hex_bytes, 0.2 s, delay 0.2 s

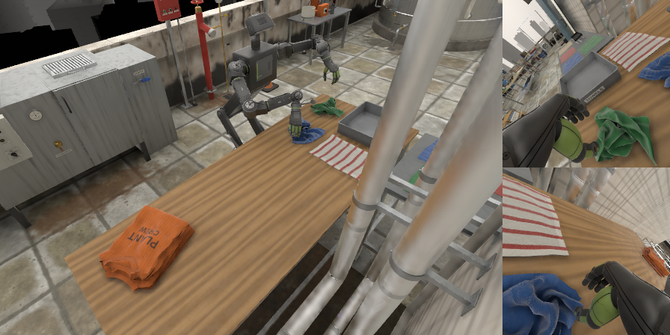R 249 1042 1417, -2 100 0, -7 0 -100, 41, tips 15 19 124, 21 75 126, 4 75 125, -13 76 121, -28 77 109. L 505 891 1798, 0 100 0, -68 0 74, 50, tips 15 -14 124, 21 -79 125, 4 -79 125, -12 -79 122, -27 -81 110. Base. Camera 1113, -3 68 73, 100 4 0

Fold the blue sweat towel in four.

8038018BA8008008009228008008008008008008008008008008008008008008008008008008008008007AA800800800800800800800800800800800800800800800800800800
